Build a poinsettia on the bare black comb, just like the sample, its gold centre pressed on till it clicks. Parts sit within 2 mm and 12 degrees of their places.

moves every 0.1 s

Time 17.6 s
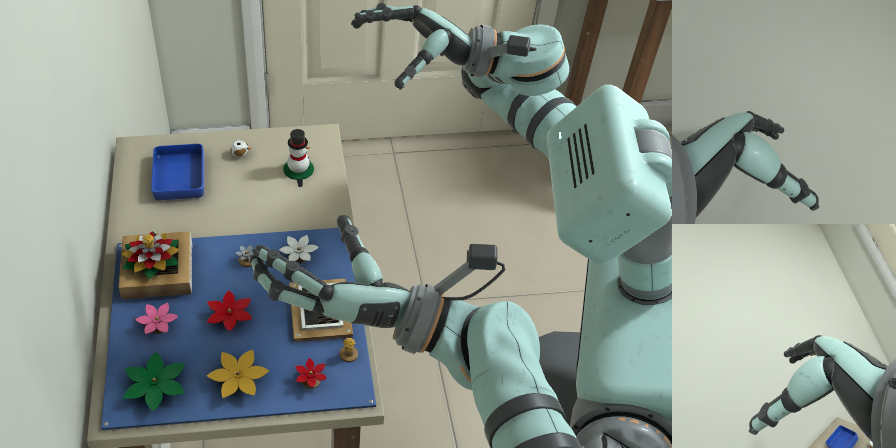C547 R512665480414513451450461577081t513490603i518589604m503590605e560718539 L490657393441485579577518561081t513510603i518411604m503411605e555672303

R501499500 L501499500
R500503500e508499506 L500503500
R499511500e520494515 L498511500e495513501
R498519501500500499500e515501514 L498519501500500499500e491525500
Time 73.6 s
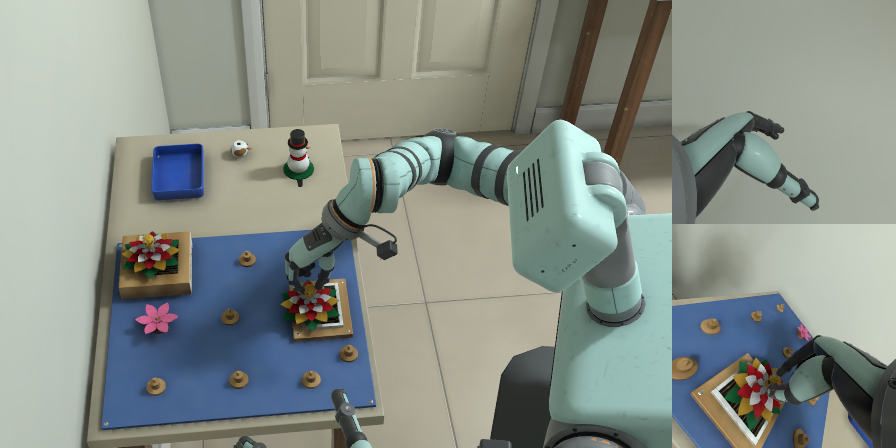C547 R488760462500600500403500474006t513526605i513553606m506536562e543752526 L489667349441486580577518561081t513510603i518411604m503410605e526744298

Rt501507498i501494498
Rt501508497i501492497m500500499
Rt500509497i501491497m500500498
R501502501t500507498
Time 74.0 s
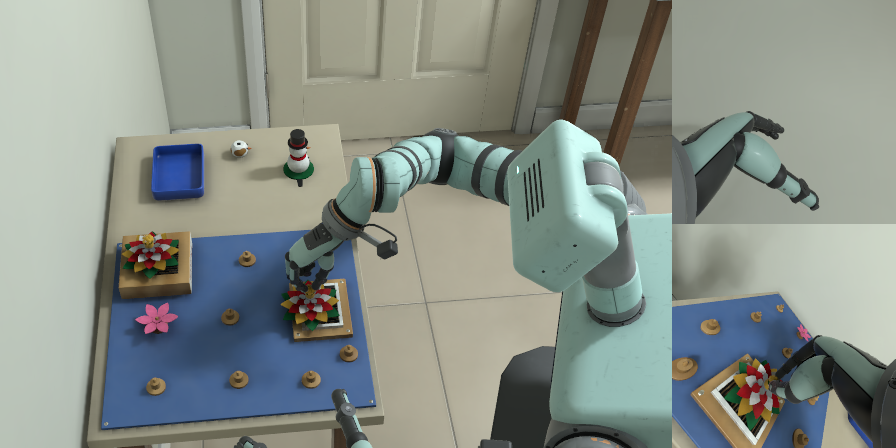C547 R489760462500600500403500474000t513531604i513548605m506536561e543752526 L490667349441486580577518561081t513510603i518411604m503410605e526744298

R501504501m500500498
R501506501
R501508501
R501509501
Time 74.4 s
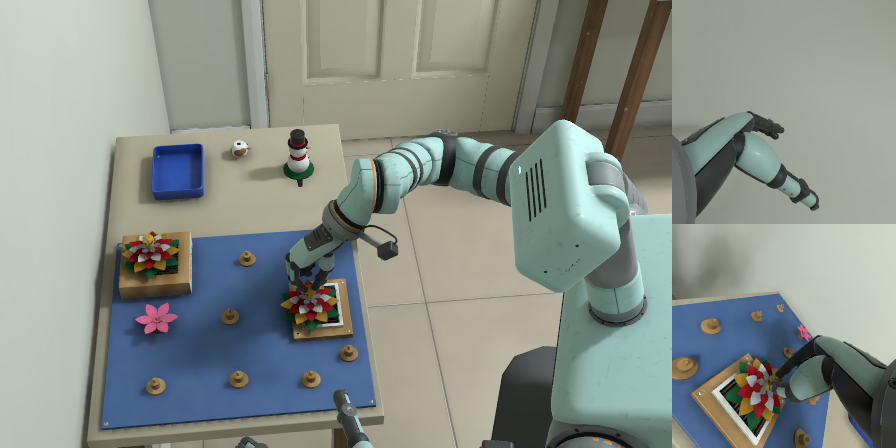C547 R489761462499600500403499474000t513531604i513548605m506536560e543753526 L490667349441485580577518561081t513510603i518411604m503410605e526744298

R501509501
hold
hold
R501505501t500503499i500497499
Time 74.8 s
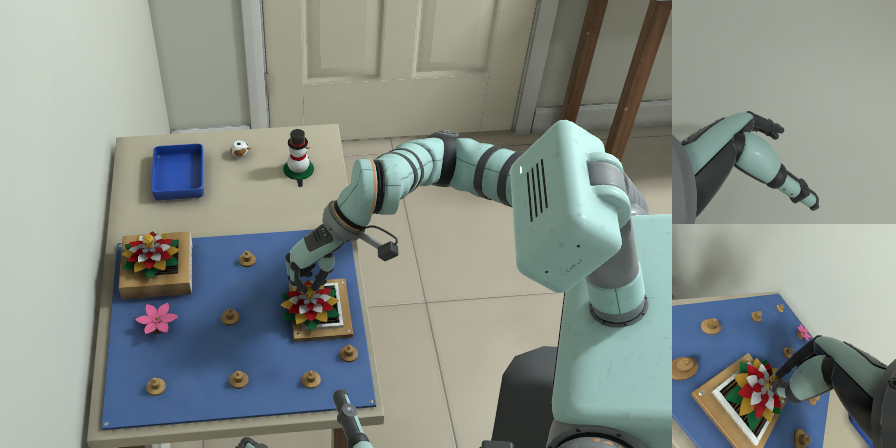C547 R489761462499600500403499474000t513531604i513549605m506536560e543753526 L490667349441486580577518561081t513510603i518411604m503410605e526745298

R501501501t500501500i500500501
R501501501t500499500i500501500
Rt500498500i500502500
Rt500497500i500503500
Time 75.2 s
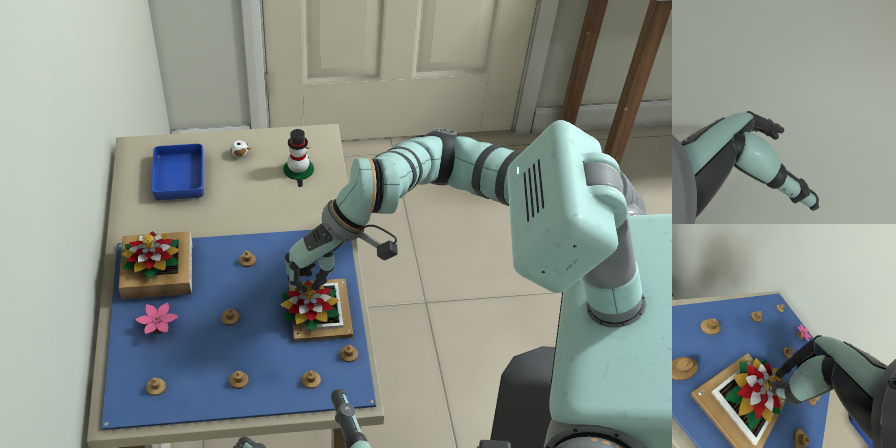C547 R489761462500600500403500474000t513530604i513550605m506536560e543752526 L489667349441486580577518561081t513510603i518411604m503410605e526744298

R501503501t500497500i500504500
R501504501t500493501i499506500m500500501
R501504501t500492501i499506500m500500502
Rt500492501i499505500
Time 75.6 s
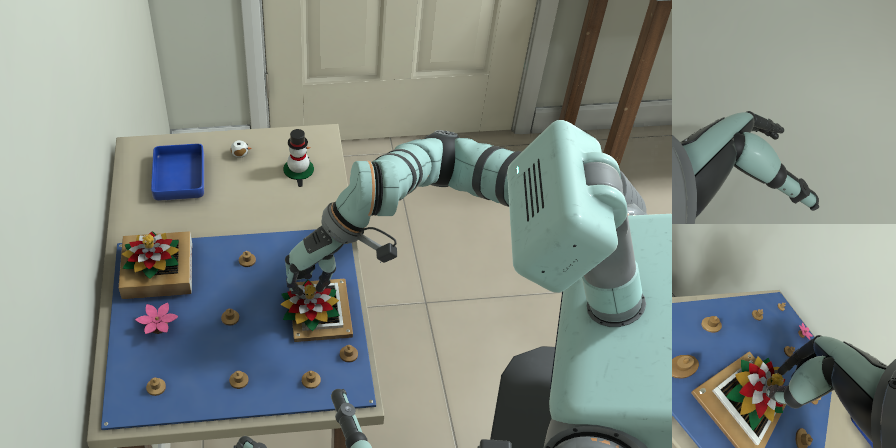C547 R488762463500600500403500474011t513523604i513556605m506536561e543753526 L489667349441486580577518561081t513510603i518411604m503410605e526744298

Rt500497500i500502500m500500502
Rt501500500i500499500
Rt500502500
Rt500504500
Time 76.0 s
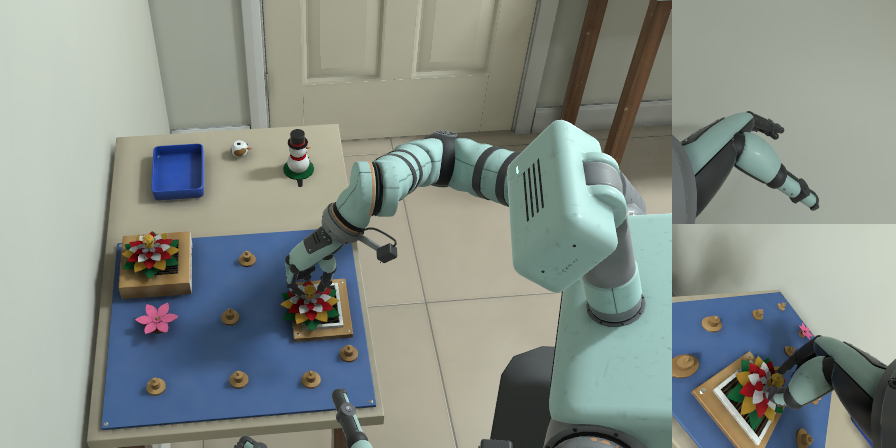C547 R488762463500600500403500474012t513522604i513557605m506536562e543753526 L490667349441486580577518561081t513510603i518411604m503410605e526744298

Rt500505500i500496500
Rt500505500
Rt500504500i500496500
Rt500501500i500499500
Rt500503499i501496499m500500499
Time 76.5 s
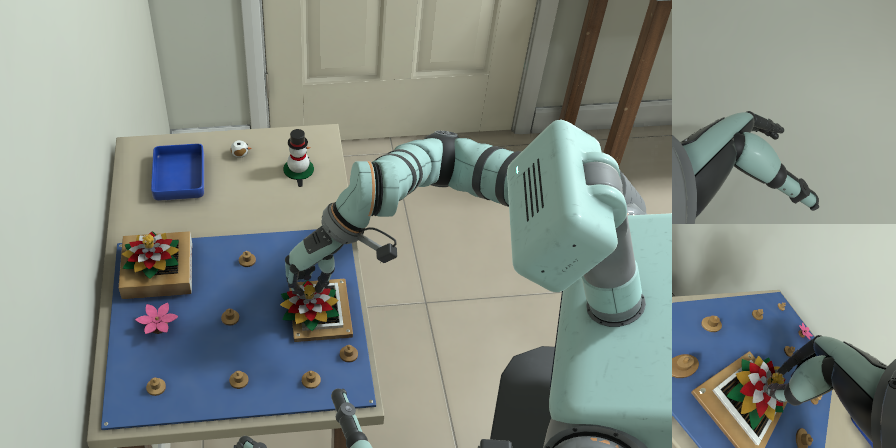C547 R488762463500600500403500474007t513526605i513554605m506536562e543753526 L490667349441486580577518561081t513510603i518411604m503410605e526744298

Rm500500498
Rt500505499i500495499m500500497
Ri500496499
R501497500m500500498
R501496500m500500498
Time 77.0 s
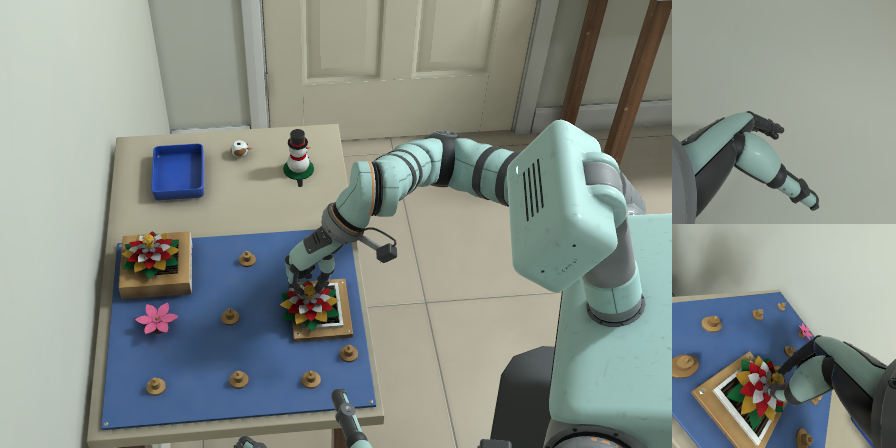C547 R488762462500600500403500474006t513526605i513553605m506536559e543753526 L490667349441486580577518561081t513510603i518411604m503410605e526744298

hold
hold
hold
R502500501
R501501500
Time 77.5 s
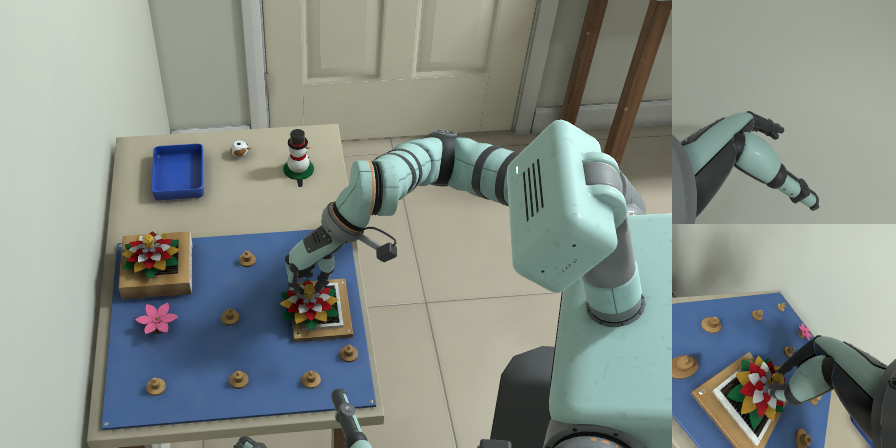C547 R488762463500600500403500474006t513526605i513553605m506537558e543753526 L489667349441486580577518561081t513510603i518411604m503410605e526744298

R501500500
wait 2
Rt501503499i501497499
Rt500501500i500499500
R501497501t500499500i500501500
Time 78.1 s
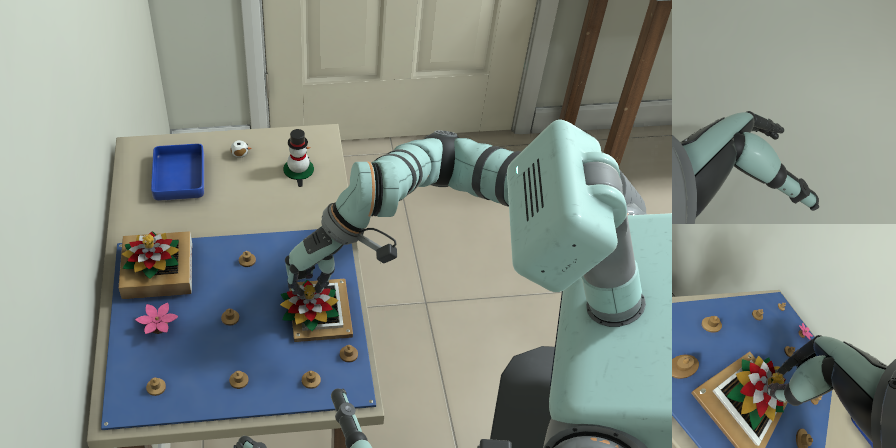C547 R488762462500600500403500474007t513526605i513554605m506536558e543753526 L490667349441486580577518561081t513510603i518411604m503410605e526744298

Rt500499500i500501500
R501495500t500498500i500502500
R502492500t500497500i500503500
R502485501499500500500t500493500i500506500m500500501
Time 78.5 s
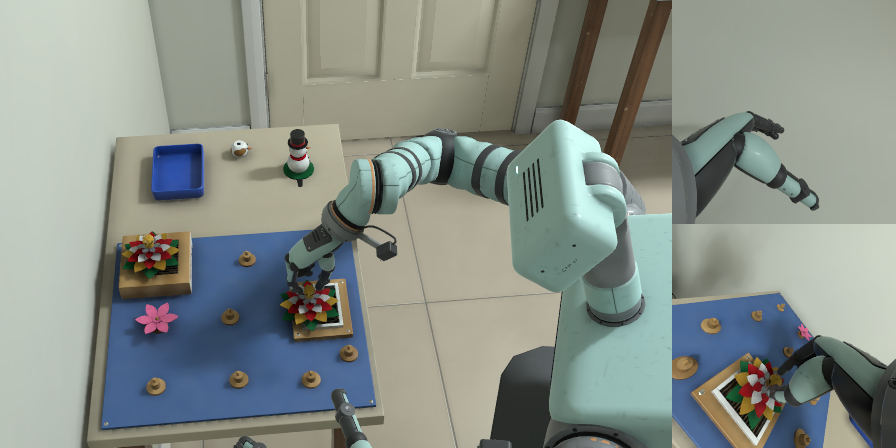C547 R488761462500600500403500474010t512524605i513556605m506536558e543752526 L489667349441486580577518561081t513510603i518411604m503410605e526744298

R503478501497500499500t500489500i500510500m500500502
R504472502493500498500t500485500i500514500m500499503e498488502
R506467503488500497500t500487500i500512500m499500503e501490504
R509464503486500496500e503489507
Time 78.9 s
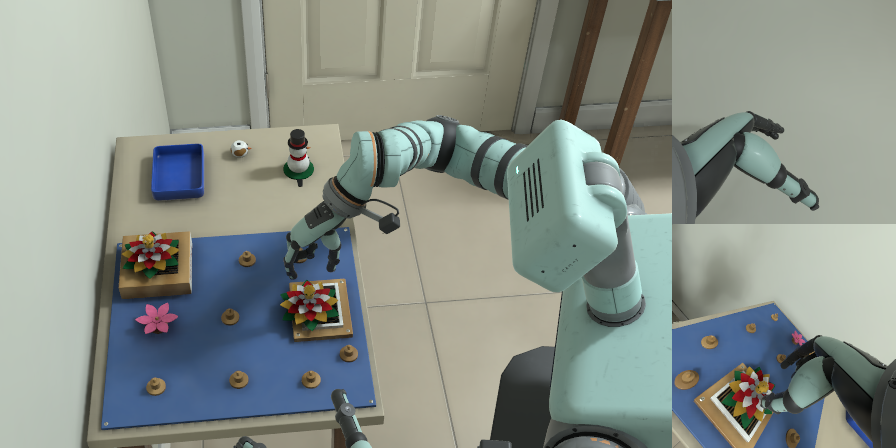C547 R490749463503599489403500474031t512510605i513570606m506536561e542746528 L489667349441486580577518561081t513510603i518411604m503410605e526744298

R512464504485500496500
R514467504485500496500m500500501
R515470504487500497500
R513476503490500497500
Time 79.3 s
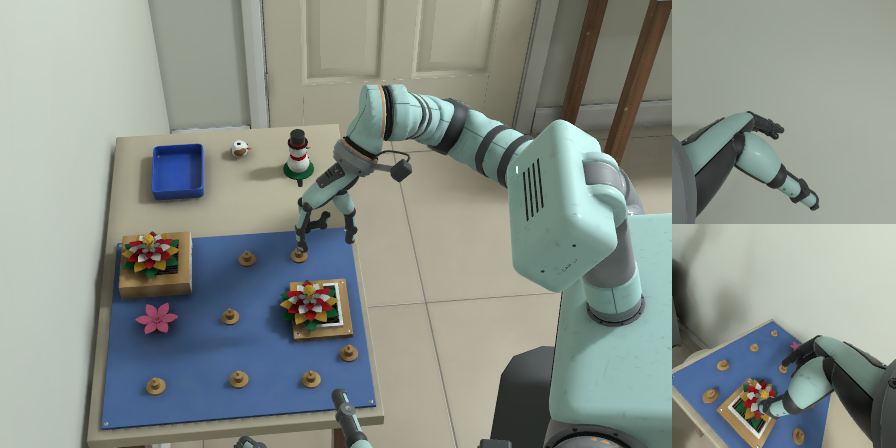C547 R496735463508594468403500474036t512506605i513573605m505536562e546740532 L490667349441486580577518561081t513510603i518411604m503410605e526744298

R510483503492500498500
R506490502495500499500
R503495501498500499500
hold
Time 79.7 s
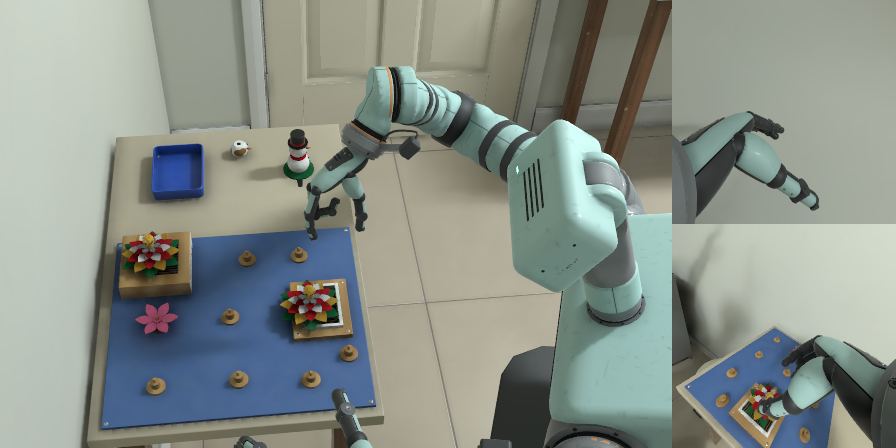C547 R498730464510591461403500474037t512506605i513573605m505536562e548738534 L490667349441486580577518561081t513510603i518411604m503410605e526744298

R502499500
hold
hold
hold
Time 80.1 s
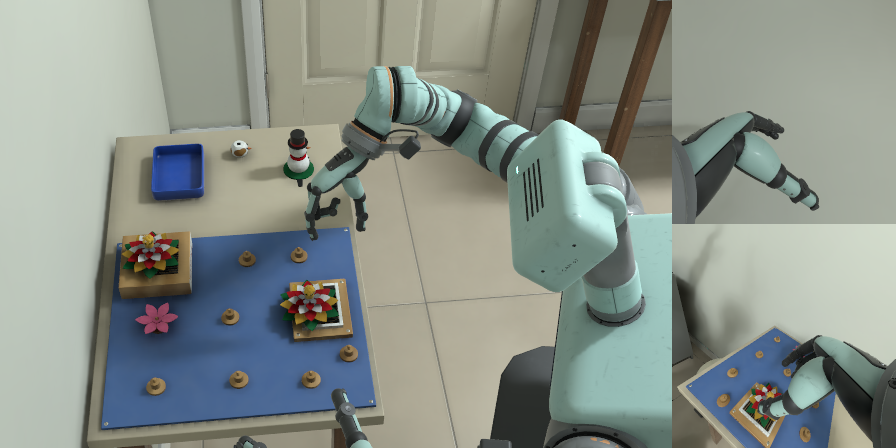C547 R498730464511591461403500474037t512506605i513573605m505536562e548738534 L490667349441486580577518561081t513510603i518411604m503410605e526744298

hold
hold
hold
hold
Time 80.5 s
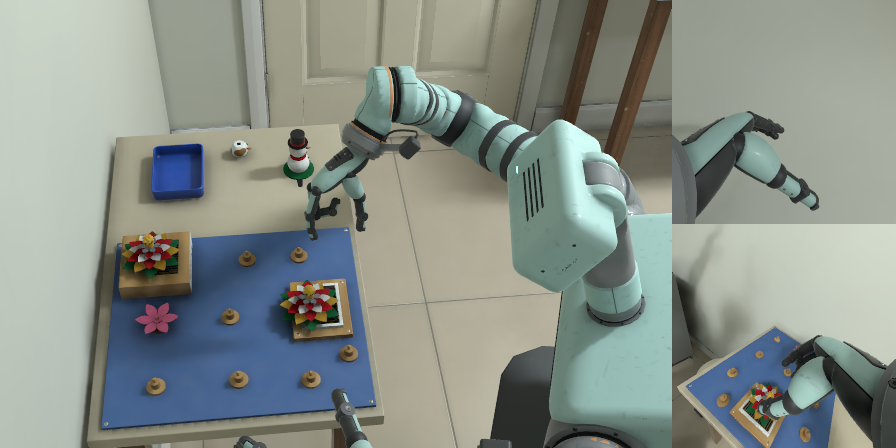C547 R498730464511591461403500474037t512506605i513573605m505536562e548738534 L490667349441486580577518561081t513510603i518411604m503410605e526744298

hold
hold
hold
hold
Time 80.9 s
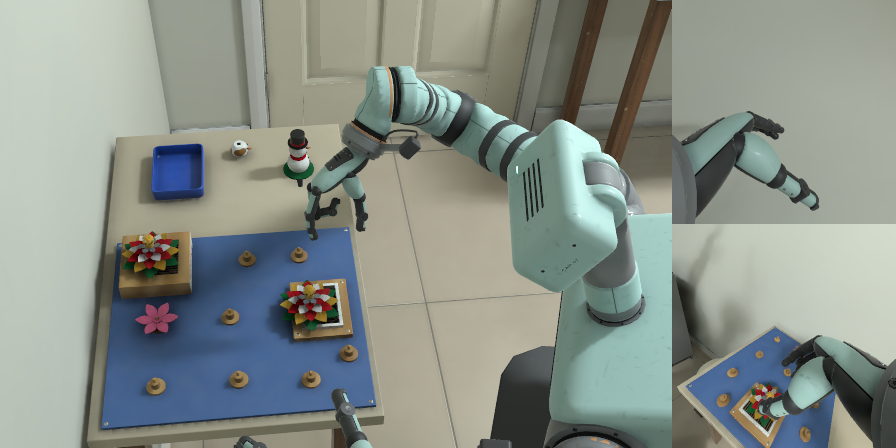C547 R498730464511591461403500474037t512506605i513573605m505536562e548738534 L490667349441486580577518561081t513510603i518411604m503410605e526744298

done
